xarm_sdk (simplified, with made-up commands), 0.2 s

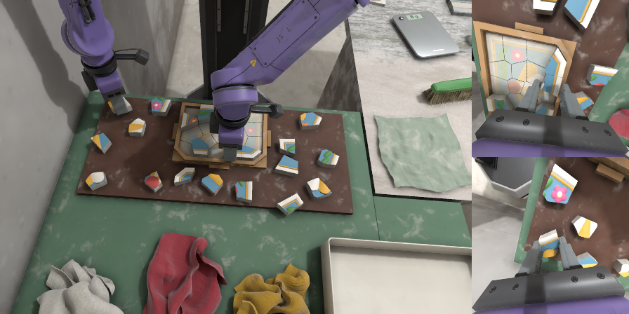R 379 -258 53, 0 1 -100, 86 50 1, 36. L 483 28 54, -1 0 -100, 100 0 -1, 42. Camera 859 32 704, -48 1 -88, -6 100 5
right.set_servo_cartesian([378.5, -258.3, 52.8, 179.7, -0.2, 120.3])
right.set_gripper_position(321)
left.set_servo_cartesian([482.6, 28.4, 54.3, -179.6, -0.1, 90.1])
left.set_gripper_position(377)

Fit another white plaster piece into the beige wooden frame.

right.set_servo_cartesian([382.6, -246.1, 75.1, 180.0, -0.2, 131.0])
right.set_gripper_position(240)
left.set_servo_cartesian([476.2, 38.3, 66.6, -179.6, -0.1, 94.7])
